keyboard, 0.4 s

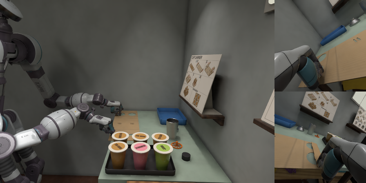R -162 511 954, 40 92 2, 85 -37 -37, 0, tips 30 55 100, 27 56 152, 8 54 93. L -148 518 1362, 35 91 23, -85 41 -33, 0, tips 30 -54 100, 27 -53 151, 8 -55 93. Base. Camera 1335, 0 22 98, 100 -2 0

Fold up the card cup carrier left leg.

R> a1 r2 w8 k3 index 0 1 1 L> index 0 -1 0
